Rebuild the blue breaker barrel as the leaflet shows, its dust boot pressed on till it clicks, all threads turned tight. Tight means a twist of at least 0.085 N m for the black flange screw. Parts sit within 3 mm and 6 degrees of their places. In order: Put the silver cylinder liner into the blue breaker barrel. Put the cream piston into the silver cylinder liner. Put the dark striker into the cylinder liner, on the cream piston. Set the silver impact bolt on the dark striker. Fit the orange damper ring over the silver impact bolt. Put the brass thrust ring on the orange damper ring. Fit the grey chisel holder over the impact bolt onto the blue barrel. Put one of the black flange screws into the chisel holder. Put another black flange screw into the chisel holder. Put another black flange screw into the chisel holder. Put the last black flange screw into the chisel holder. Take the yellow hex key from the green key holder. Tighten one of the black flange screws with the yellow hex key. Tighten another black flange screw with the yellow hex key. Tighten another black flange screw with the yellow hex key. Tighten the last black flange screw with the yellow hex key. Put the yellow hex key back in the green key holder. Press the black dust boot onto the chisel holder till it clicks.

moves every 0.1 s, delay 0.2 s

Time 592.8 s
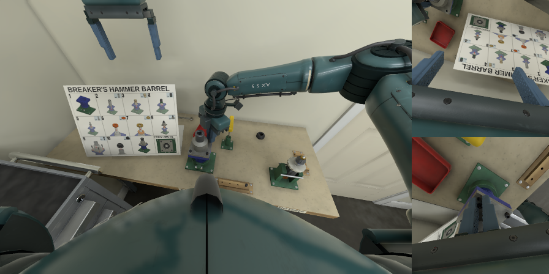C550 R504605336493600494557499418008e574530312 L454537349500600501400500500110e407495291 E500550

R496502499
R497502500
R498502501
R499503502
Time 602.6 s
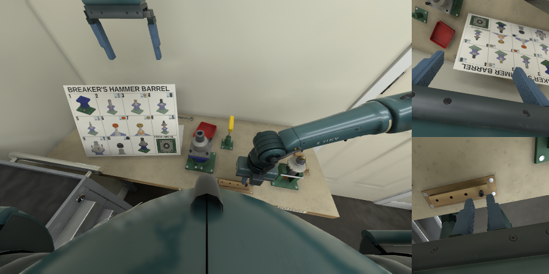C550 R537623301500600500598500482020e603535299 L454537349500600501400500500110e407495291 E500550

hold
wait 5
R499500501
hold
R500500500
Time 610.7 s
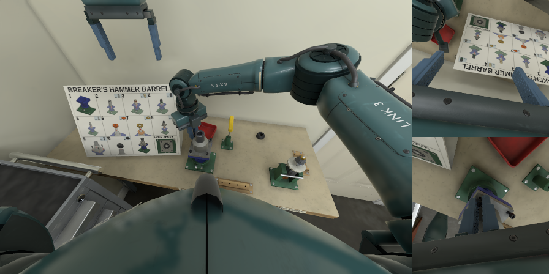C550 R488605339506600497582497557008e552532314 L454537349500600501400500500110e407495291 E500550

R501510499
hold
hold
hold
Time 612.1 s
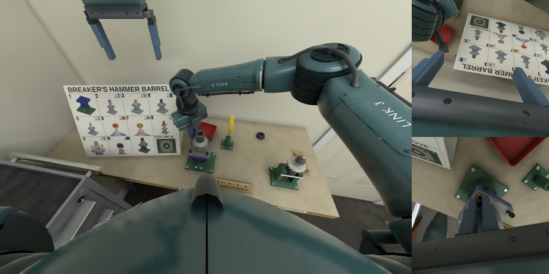C550 R488604339506600497582497557008e553531314 L454537349500600501400500500110e407495291 E500550

hold
R500501500
hold
R500501500
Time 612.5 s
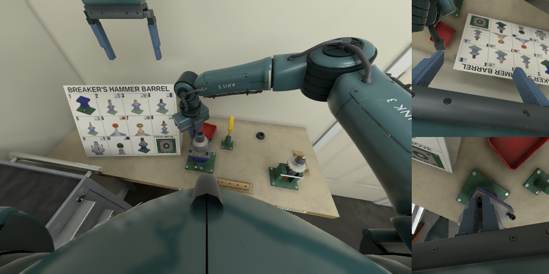C550 R488605339500600503583498556008e556529314 L454537349500600501400500500110e407495291 E500550

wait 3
R500502500
hold
hold
R500503500
hold
R500502500
R500502499
hold
R499503500
R499502500
R499502501
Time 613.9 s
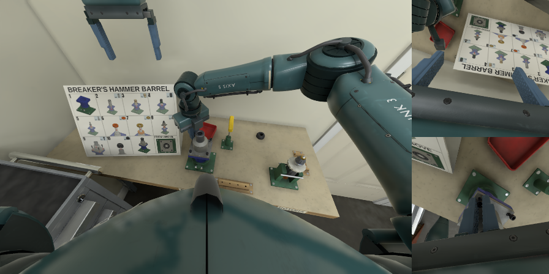C550 R488605339501600503583498556008e555529314 L454537349500600501400500500110e407495291 E500550

R500502501
hold
R502502500
hold
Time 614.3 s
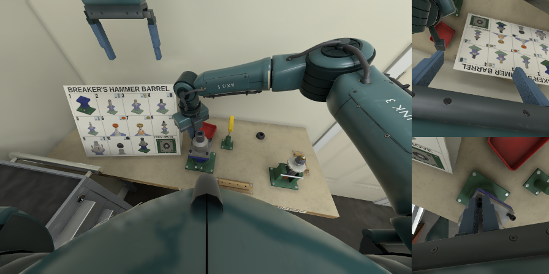C550 R488605340501600503583498556008e555530314 L454537349500600501400500500110e407495291 E500550

R503503500
R503503499
R503502498
hold
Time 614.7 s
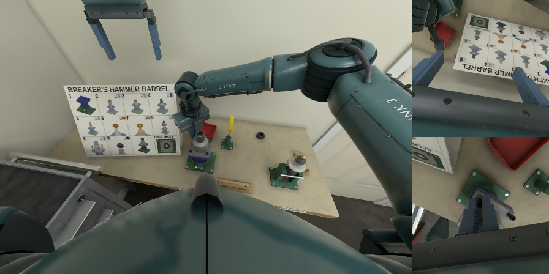C550 R488605340500600503583498556008e556530314 L454537349500600501400500500110e407495291 E500550

R500503498
R499503498
R498503498
R497502499
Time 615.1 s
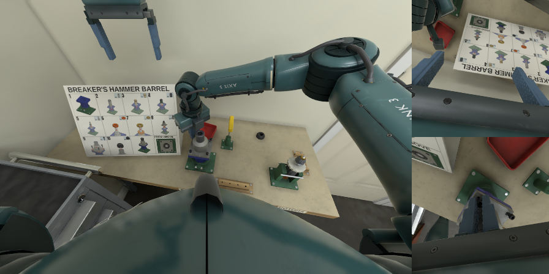C550 R489605339500600504583498556008e556529314 L454537349500600501400500500110e407495291 E500550

R496502499
R496502499
R497502500
R499502502
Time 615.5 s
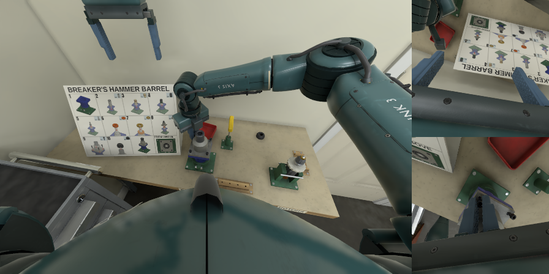C550 R488605339501600503583497556008e555530314 L454537349500600501400500500110e407495291 E500550

R500502503
hold
R501502501
R501503500
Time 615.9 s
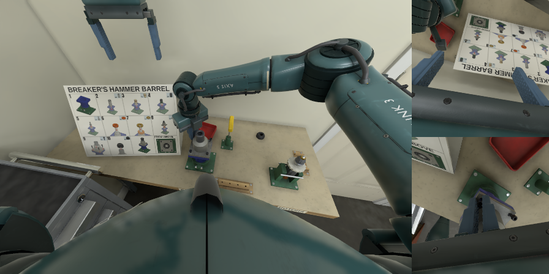C550 R487605340500600503583498556008e555530314 L454537349500600501400500500110e407495291 E500550

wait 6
R501502500
hold
R502502500
R504502501
R505503502
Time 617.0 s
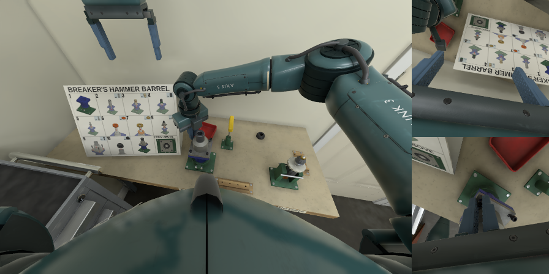C550 R487605340500600503583498556008e555530314 L454537349500600501400500500110e407495291 E500550

R504503501
R504502500
R505503499
hold
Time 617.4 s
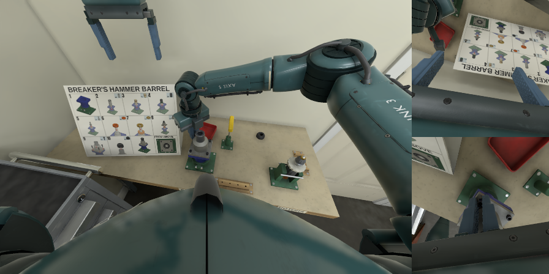C550 R488605340500600503583498556008e556530314 L454537349500600501400500500110e407495291 E500550

R504503499
R503503498
R502502498
R500503498
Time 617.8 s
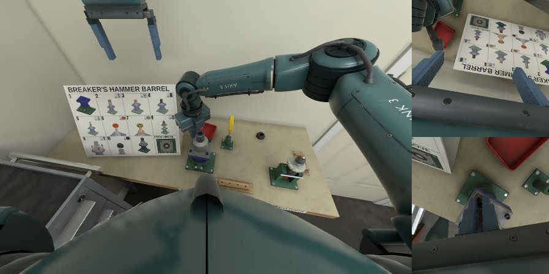C550 R489605340500600503583498556008e557530314 L454537349500600501400500500110e407495291 E500550

R499503497
R498502496
R497502496
R496502497
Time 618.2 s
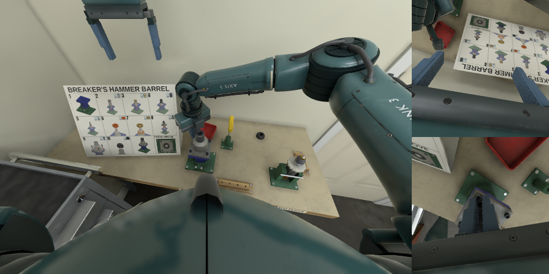C550 R489605339501600504583497556008e557529314 L454537349500600501400500500110e407495291 E500550

hold
R497502499
R498502500
R498502501
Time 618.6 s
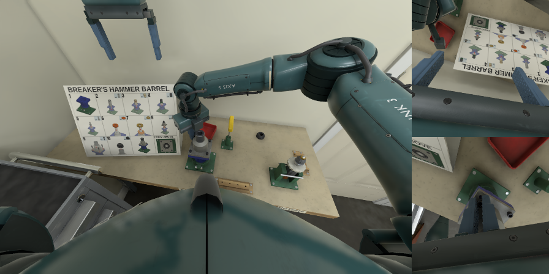C550 R488605338501600503583497556008e556529314 L454537349500600501400500500110e407495291 E500550

R498502501
R498502502
R498502502
hold
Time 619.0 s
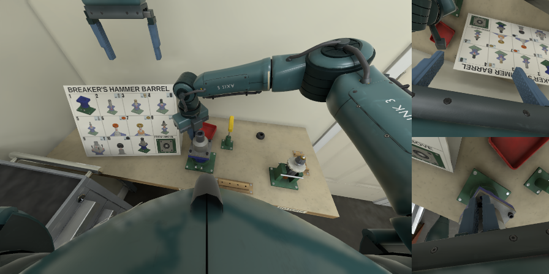C550 R488605339501600503583498556008e555530314 L454537349500600501400500500110e407495291 E500550

R500502500
hold
hold
hold
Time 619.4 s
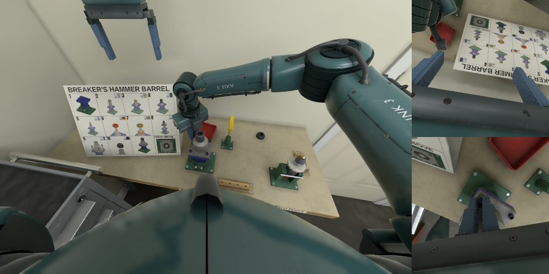C550 R487605339500600503583498556008e555530314 L454537349500600501400500500110e407495291 E500550

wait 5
R501502501
hold
R501502503
hold
R502502503
R502502503
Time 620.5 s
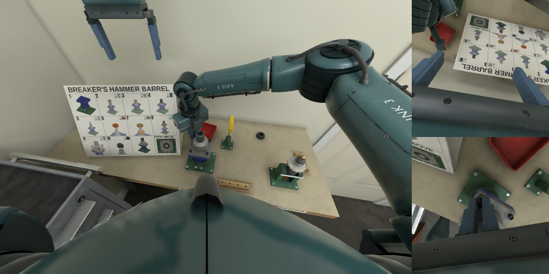C550 R488605340500600503583498556008e555530314 L454537349500600501400500500110e407495291 E500550

hold
R503502501
hold
R503502501
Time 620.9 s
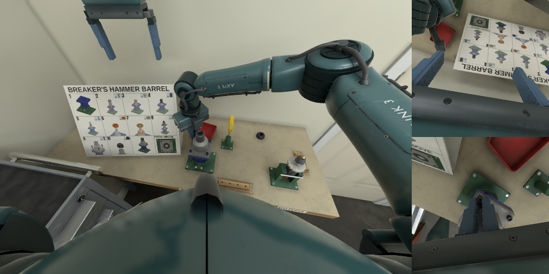C550 R488605340500600503583498556008e555530314 L454537349500600501400500500110e407495291 E500550

R503502500
R504502499
hold
R502502498
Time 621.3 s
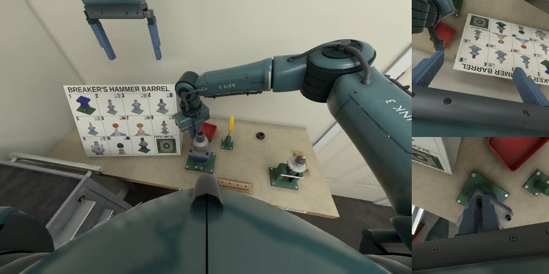C550 R489605340500600503583498556008e556530314 L454537349500600501400500500110e407495291 E500550

R500502498
R500502497
R499502497
R497502498
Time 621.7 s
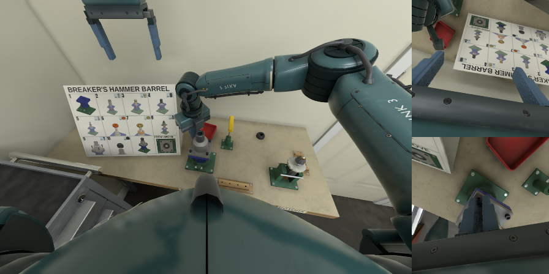C550 R489605339501600503583498556008e556530314 L454537349500600501400500500110e407495291 E500550

R496502498
R497502499
R499502501
R500502501
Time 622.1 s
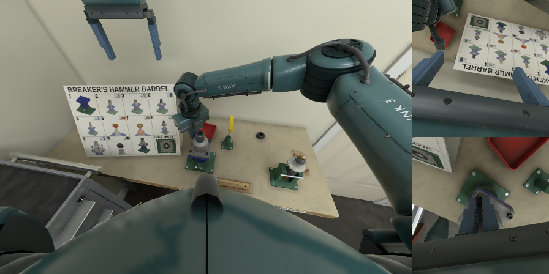C550 R488605339501600503583498556008e555530314 L454537349500600501400500500110e407495291 E500550

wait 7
R501502501
R501502501500501500500
hold
R501502502500499499500
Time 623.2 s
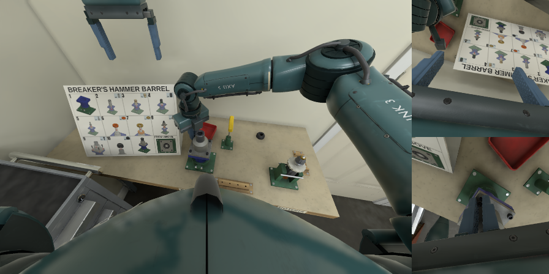C550 R488605339500600503583498556008e556530314 L454537349500600501400500500110e407495291 E500550

R501502502500497499500
R501502501
R501502500
hold
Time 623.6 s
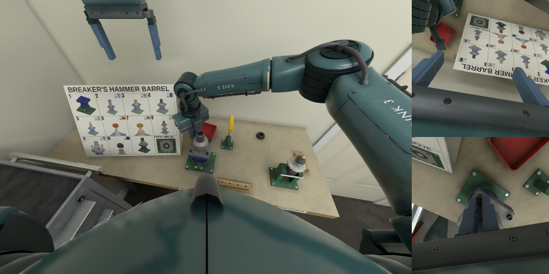C550 R488605339501600502581498558008e555530314 L454537349500600501400500500110e407495291 E500550

R501502500500499500500
hold
R501502500500500500500
R501502500500502500500
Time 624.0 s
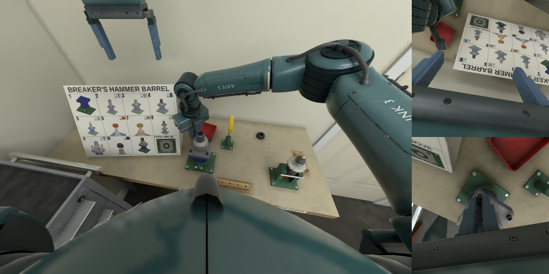C550 R488605339501600503581498559008e556530314 L454537349500600501400500500110e407495291 E500550

R502503501500504500500
R502502500
R501502500
R501502500500497499500
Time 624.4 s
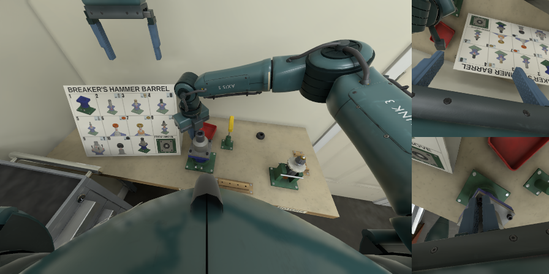C550 R488605339500600503583498556008e556530314 L454537349500600501400500500110e407495291 E500550

R502502500
R502502500500499500500
R501503500500503500500
R501502500
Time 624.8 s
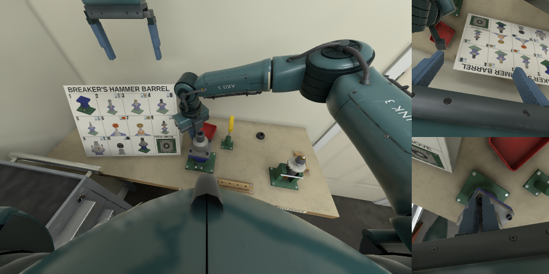C550 R488605339500600503582498557008e556530314 L454537349500600501400500500110e407495291 E500550

hold
R500502499500498500500
R500502499500497500500
R499502499
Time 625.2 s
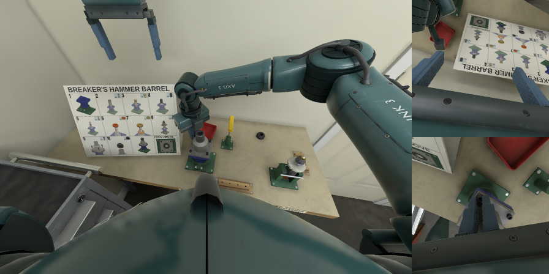C550 R488605339501600503582498557008e556530314 L454537349500600501400500500110e407495291 E500550

R499502500500502500500
R499502500500504500500
R499502500500502500500
R498502500499498500500
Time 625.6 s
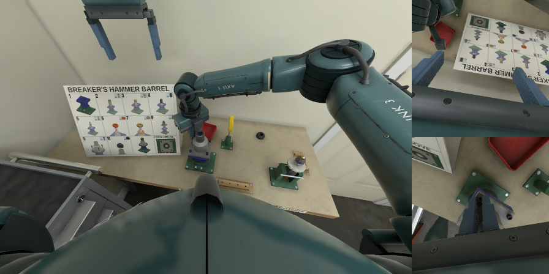C550 R488605339501600503583497555008e555530314 L454537349500600501400500500110e407495291 E500550

R499502500499496500500
R500502500500497500500
R501502500
hold
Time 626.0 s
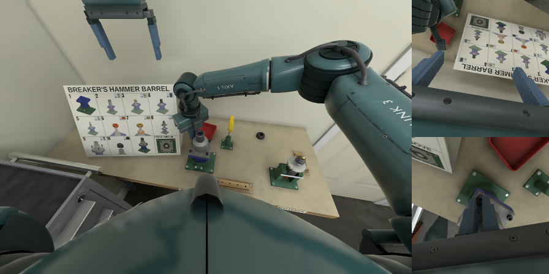C550 R488605339501600503581497558008e555530314 L454537349500600501400500500110e407495291 E500550

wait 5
R501503500
hold
R502502501500502500500
R503502501500504500500
R503502500
R503502500500499500500
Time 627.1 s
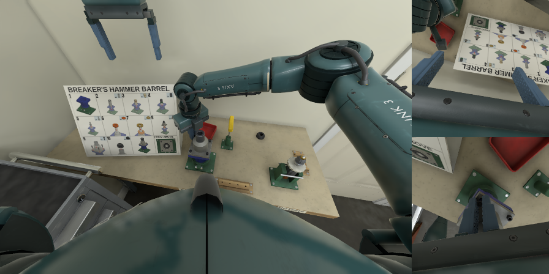C550 R488605340501600503583498556008e556530314 L454537349500600501400500500110e407495291 E500550

R502503499500496500500
hold
R501502499500501499500
R501502498499504499500
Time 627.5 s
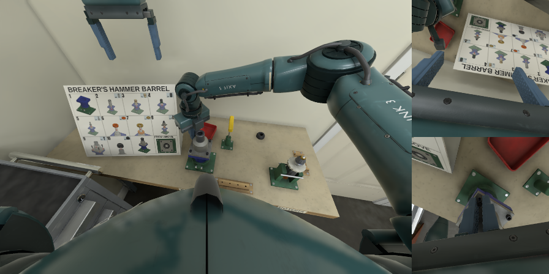C550 R489605339500600503581498558008e556530314 L454537349500600501400500500110e407495291 E500550

R500502498
R499502498500500500500
R498502498500497500500
R497502499500496500500
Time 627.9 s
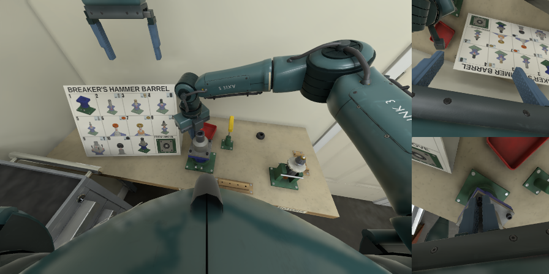C550 R489605339501600503583497556008e556530314 L454537349500600501400500500110e407495291 E500550

R497502500499499500500
R498502500500503501500
R500502500500503501500
hold
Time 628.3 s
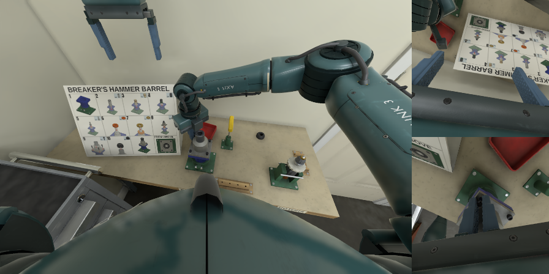C550 R488606339501600503582497558008e555531314 L454537349500600501400500500110e407495291 E500550

R501503499
hold
hold
R500503500
hold
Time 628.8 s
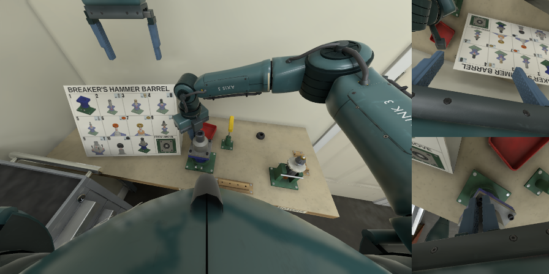C550 R488606339500600503583498556008e556531314 L454537349500600501400500500110e407495291 E500550

R500502500
hold
R501502500500501500500
hold
hold
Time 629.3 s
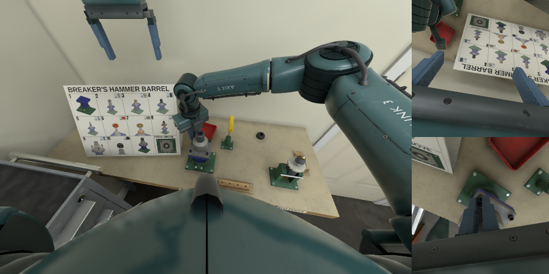C550 R488606339501600503583498556008e555531314 L454537349500600501400500500110e407495291 E500550

R501487501499497499500
R502473501499496499500
R501473502
R501486500
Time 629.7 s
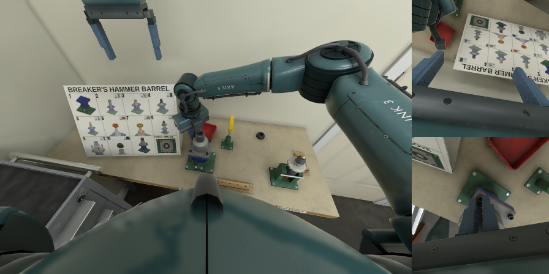C550 R488600339501600502581498558008e556528314 L454537349500600501400500500110e407495291 E500550

R500495500
R500498500
hold
hold
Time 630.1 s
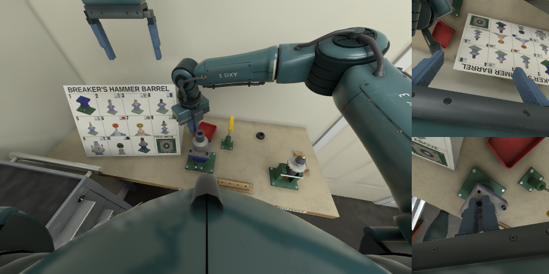C550 R488596339501600502581498558008e556526313 L454537349500600501400500500110e407495291 E500550

hold
R500500501506500504500
R499500501512500509500
R499499500515499511500
R499499500516499512500
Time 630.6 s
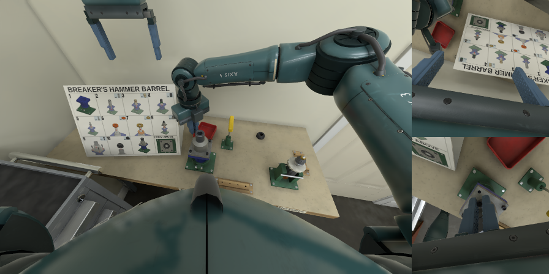C550 R488596340498600508581497558008e560525313 L454537349500600501400500500110e407495291 E500550

R499498500515499512500
R499499500514499511500
R500505499509500507500
R500513498
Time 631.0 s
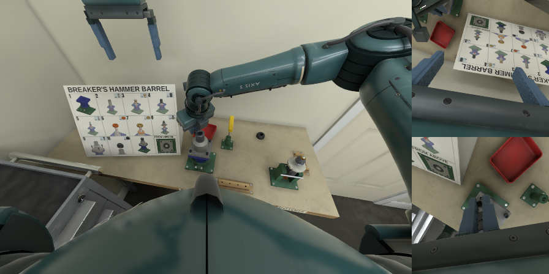C550 R488596340481594530581498558008e570523312 L454537349500600501400500500110e407495291 E500550

R500517499500500500500
R500517500
R501515499e497504501
R502516498
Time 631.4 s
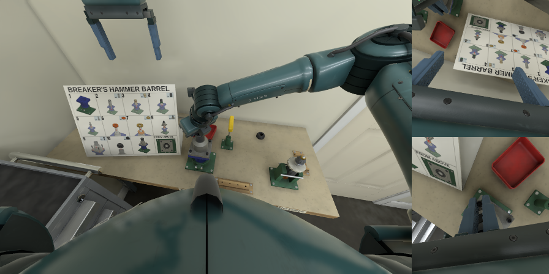C550 R488601340477591535581498558008e570526312 L454537349500600501400500500110e407495291 E500550

R502516496
R503516495
hold
hold
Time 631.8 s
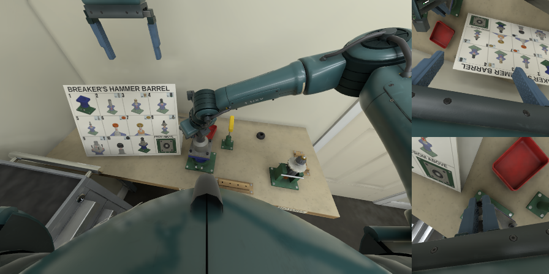C550 R487604341478591534581498558008e569527313 L454537349500600501400500500110e407494291 E500550

hold
R504505494
R504501494
R504500494
R503500495
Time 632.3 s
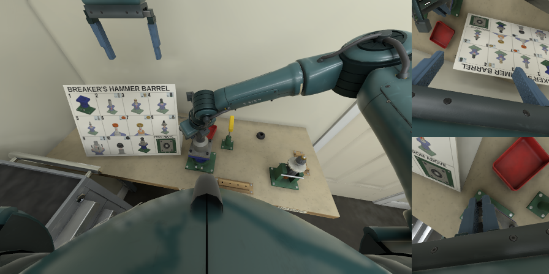C550 R488604341478592534581498558008e569526312 L454537349500600501400500500110e407494291 E500550

hold
hold
R500499498499500499500
R498496500496501497500
